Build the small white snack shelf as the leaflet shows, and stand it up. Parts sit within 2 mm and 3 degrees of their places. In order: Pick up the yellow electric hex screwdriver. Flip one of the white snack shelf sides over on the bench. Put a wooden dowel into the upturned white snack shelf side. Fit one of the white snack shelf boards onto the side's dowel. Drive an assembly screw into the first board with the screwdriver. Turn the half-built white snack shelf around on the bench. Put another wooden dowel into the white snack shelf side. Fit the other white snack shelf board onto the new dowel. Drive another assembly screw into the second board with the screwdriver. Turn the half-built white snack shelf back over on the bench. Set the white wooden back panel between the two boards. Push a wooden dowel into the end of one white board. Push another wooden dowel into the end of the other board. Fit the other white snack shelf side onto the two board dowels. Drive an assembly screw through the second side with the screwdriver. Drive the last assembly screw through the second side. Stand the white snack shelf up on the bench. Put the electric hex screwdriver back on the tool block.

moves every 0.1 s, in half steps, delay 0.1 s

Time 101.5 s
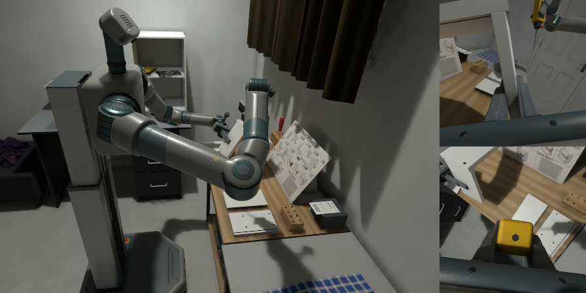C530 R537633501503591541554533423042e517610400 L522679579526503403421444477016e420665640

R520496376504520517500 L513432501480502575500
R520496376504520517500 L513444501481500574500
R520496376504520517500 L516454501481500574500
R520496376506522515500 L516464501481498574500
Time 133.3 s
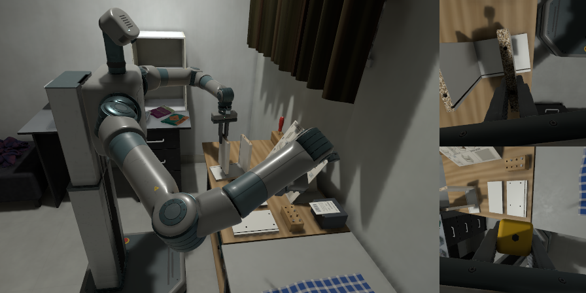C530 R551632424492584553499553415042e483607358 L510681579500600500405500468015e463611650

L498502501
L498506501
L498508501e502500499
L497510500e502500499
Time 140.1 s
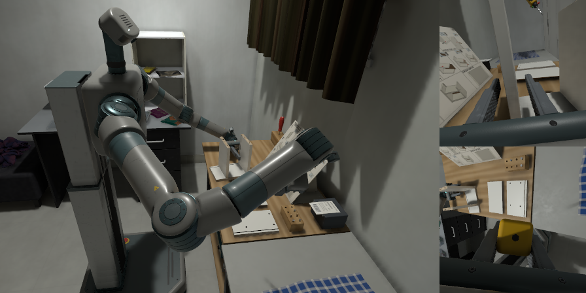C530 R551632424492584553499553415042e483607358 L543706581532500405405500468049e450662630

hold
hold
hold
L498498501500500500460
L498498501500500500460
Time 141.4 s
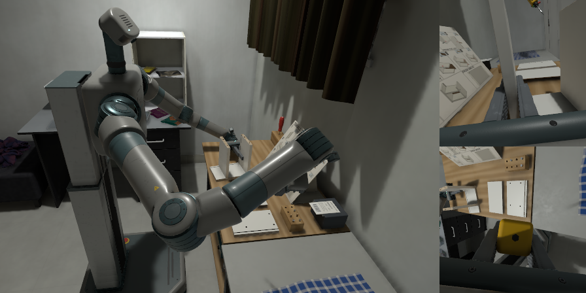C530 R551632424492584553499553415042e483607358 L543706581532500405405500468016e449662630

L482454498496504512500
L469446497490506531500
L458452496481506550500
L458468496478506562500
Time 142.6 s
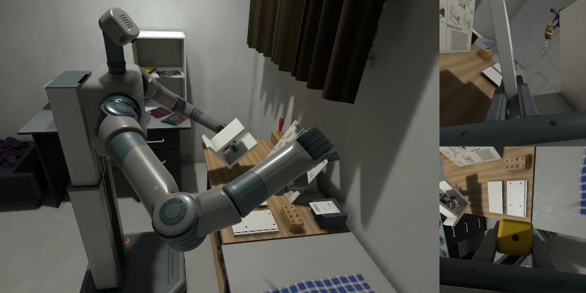C530 R551632424492584553499553415042e483607358 L531695580528501404442421482016e437652645

L482488498478500567500e501482512
L482488498480500565500
L482488498480500565500
L484486499479500564500
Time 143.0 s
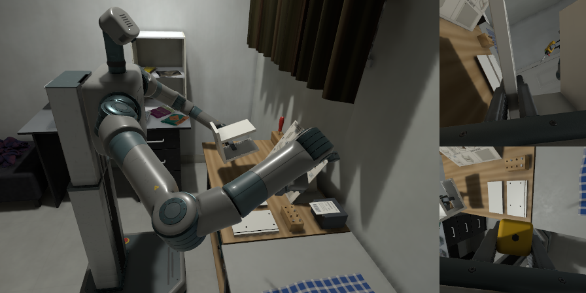C530 R551632424492584553499553415042e483607358 L528694580528501404480402493016e436648648

R501500504499500498500 L484490499479500564500
R521518534491498491500 L484488499478500562500
R546538568484496484500 L484488499479500561500
R561550594481496479500 L486488500479500561500
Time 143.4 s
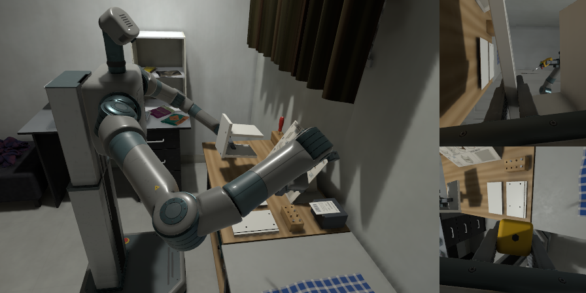C530 R552633426493585552500552415042e484607359 L526693579528500404521402506016e436645651

R567554602478496476500 L487490499479500561500
R566552600478496476500 L487490499479498561500e504480509
R566552600479494473500 L486488498479498561500
R566552598479494473500 L484488499479498561500
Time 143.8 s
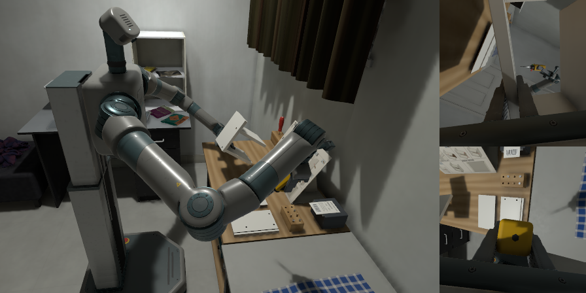C530 R566645445504592538510538408042e499613374 L524692579530500404562424519016e435640654

R567552599479496473500 L486488498478500559500
R567552599478496476500 L486488498480500558500
R570552600478496476500 L487488499479500557500
R569550598478496476500 L487488499479498557500
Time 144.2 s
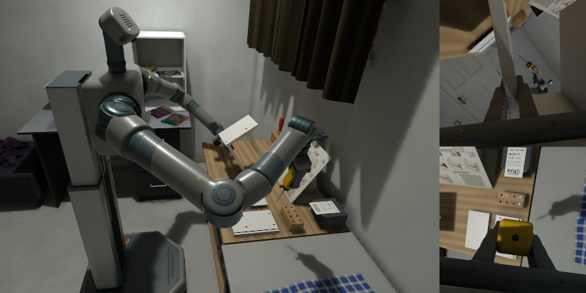C530 R577654461516595528517525405042e507616385 L522691579531500405584454527016e435638655

R569550598479496473500 L489492498479498557500
R566550598479496473500 L490506497482498544500
R562554591480496475500 L493520497488500528500
R546562565485496482500 L493532497494500512500
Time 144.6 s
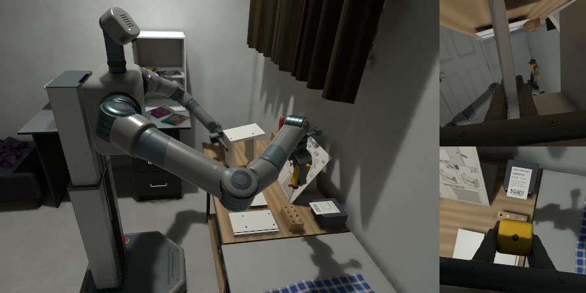C530 R589664479529594515522509403042e517619404 L520691579532500405594492532016e434636656

R526566538 L496532498
R511548512497498495500 L497520495500500497500
hold
hold
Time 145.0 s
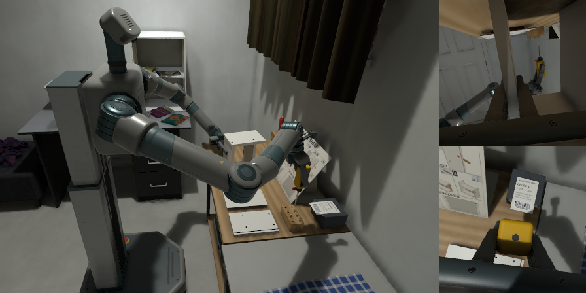C530 R596675488536593509524500403042e520623415 L520697579532499405595500532016e436639654

R496496498
L499494498500500497500
hold
hold
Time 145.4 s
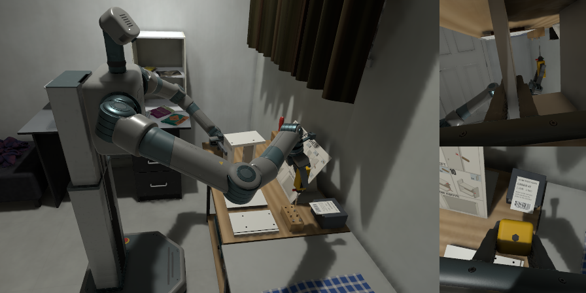C530 R596676489537593509525500403042e520623415 L520697579532500405595500532016e436639654

hold
hold
R497494495
R497494492
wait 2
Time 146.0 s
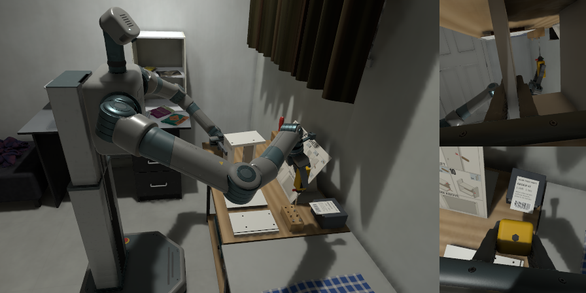C530 R596676488537593509525500403042e519623414 L520697579532500405595500532016e436639654

hold
R499506498
R500516500
R499516498
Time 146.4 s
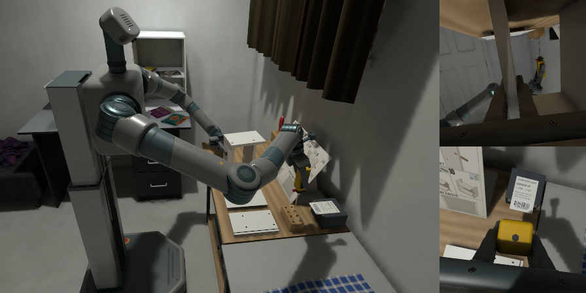C530 R596678488537593509525500403042e519624415 L520697579532500405595500532016e436639654

hold
R496504498
R496508498
R497514500
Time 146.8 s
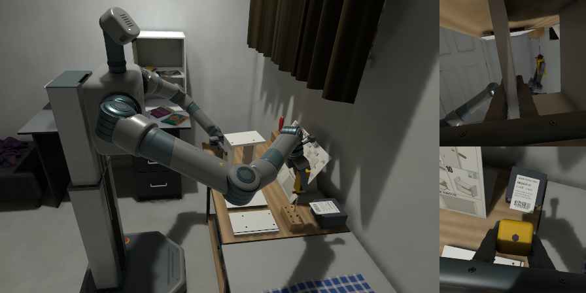C530 R596679488537593509525500403042e519624415 L520697579532500405595500532016e436639654

R499514498
R496512498
hold
L499496498
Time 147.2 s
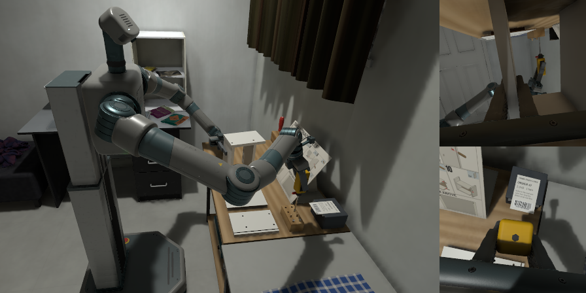C530 R596681488537592509525500403042e519625415 L520697579532500405595500532016e436639654

R498502497
R498478497
R498448497
R498420497
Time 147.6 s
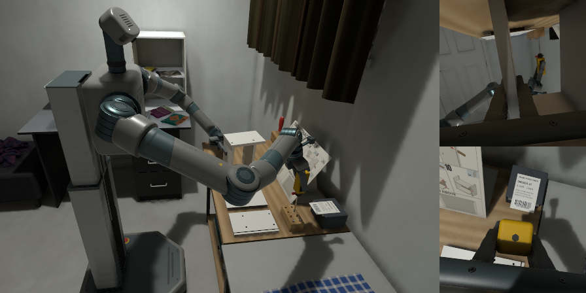C530 R597680488537593509525500403042e519625415 L520697579532500405595500532016e436639654

R495410503e513466508
R482416530500496500500
R469422563500490500500
R457432592500484500500
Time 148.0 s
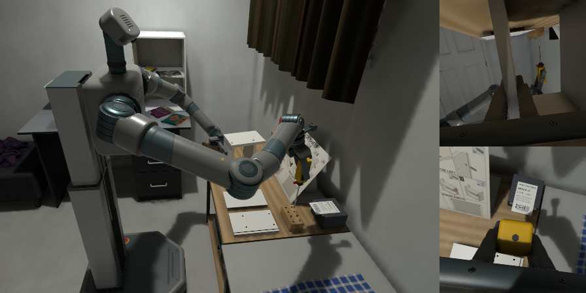C530 R594664493536593510527500404042e522618417 L520697579532500405595500532016e435640654

R450436606500482500500
R446442611500480500500
R446440614502480499500
R446442614502480499500e515476580
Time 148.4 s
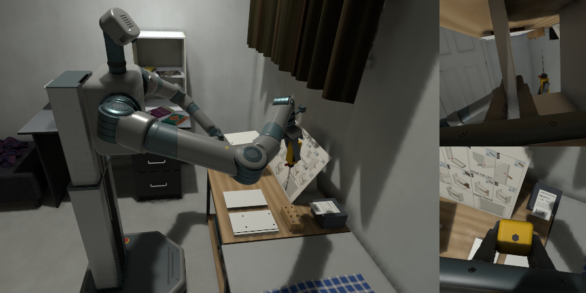C530 R586654513535593514538500408042e526612429 L520697579532500405595500532016e436639654

R447440613502482499500e513474588
R446442611500482500500e510472591
R445442612500480500500e507470593
R445442612500480500500
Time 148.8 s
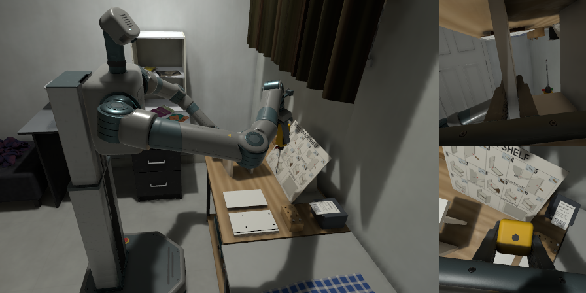C530 R578645531534592518547500412042e527608440 L520697579532500405595500532016e436639654

R445442612503480500500
R446442611502480499500
R446442611502480499500
R446440611500480500500
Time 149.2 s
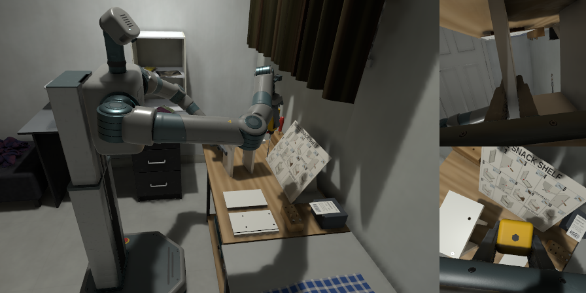C530 R568635552531593522558500419042e528602457 L520697579532500405595500532016e436639654

R446440611500480500500e479458605
R445440612502480499500
R446448607502482499500
R457478584502486499500
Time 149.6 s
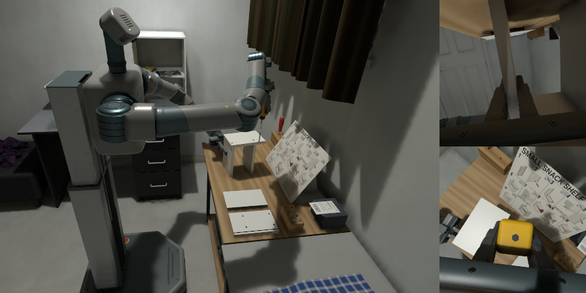C530 R559626573528593525568500426042e524594475 L520697579532500405595500532016e436639654

R469512556502490499500
R484522529
hold
hold
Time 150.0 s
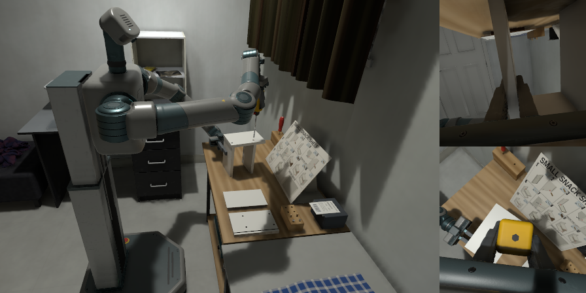C530 R554627583527592527572500430042e521592485 L520697579532500405595500532016e436639654

hold
R495502493
R495506493
R497506492
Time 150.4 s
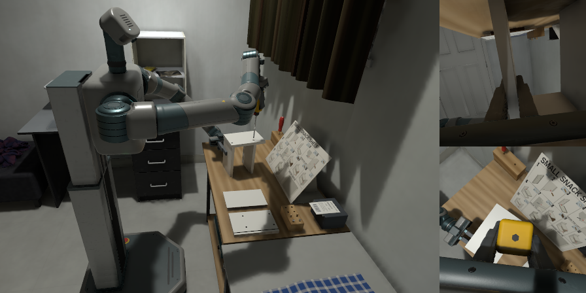C530 R554628583527592527572500430042e521592485 L520697579532500405595500532016e436639654

R497502495
R497504495
R498508497
R498512497
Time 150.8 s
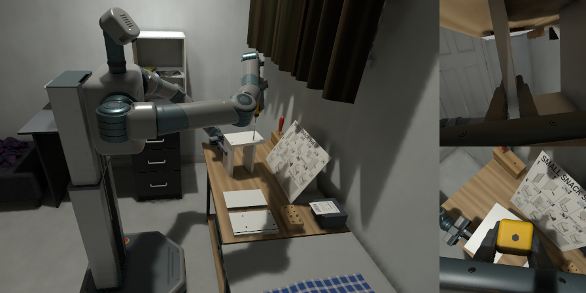C530 R554629583527592528572500430042e521593485 L520697579532500405595500532016e436639654

R498514497
R497514495
R497514495
hold
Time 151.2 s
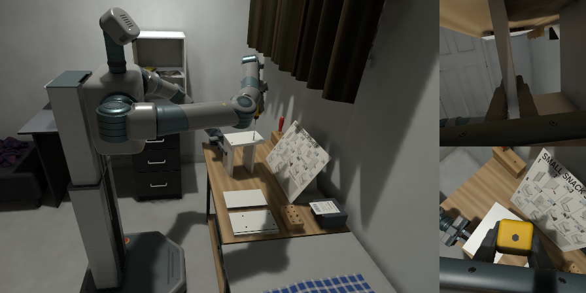C530 R554633583527592528572500430042e521595484 L520697579532500405595500532016e436639654

hold
hold
hold
R498498497
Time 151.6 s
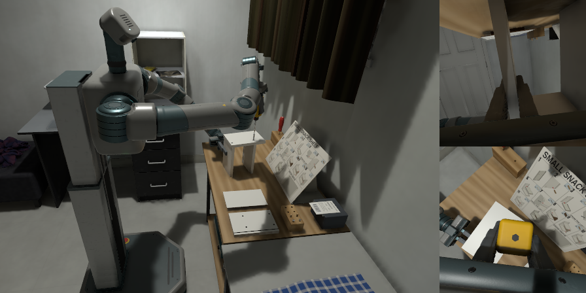C530 R554634583527592528572500430042e521596484 L520697579532500405595500532016e436639654

R498504497
R498510497
R495512496500500500500
R495514496
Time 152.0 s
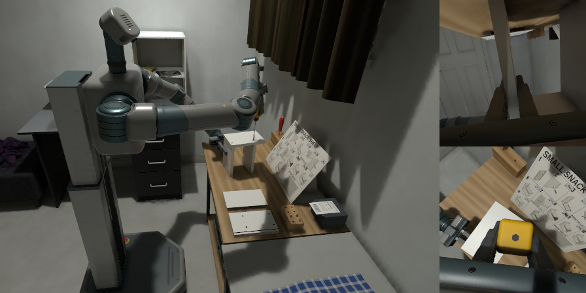C530 R554635583527592528572500430042e521597484 L520697579532500405595500532016e436639654

R498516497498500501500
R499518496
R499520496
hold
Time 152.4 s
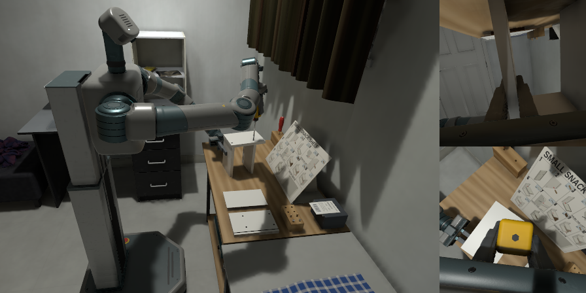C530 R554635583527592528572500431042e521597484 L519697579532500405595500532016e436640654

hold
hold
R498518497
R498518497
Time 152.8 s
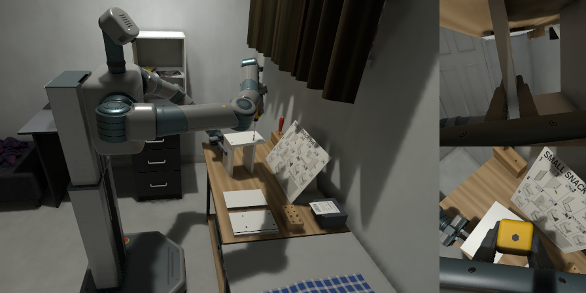C530 R554635583527592528573500431042e521597483 L519697579532500405595500532016e436640654

R498518497
hold
R498518497
hold
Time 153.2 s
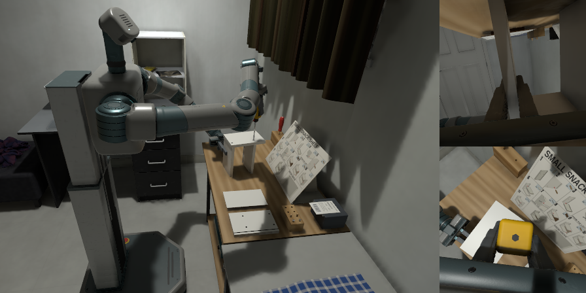C530 R554636583527592528573500431042e521598484 L520697579532500405595500532016e436640654

hold
R499516496
R499518496
hold
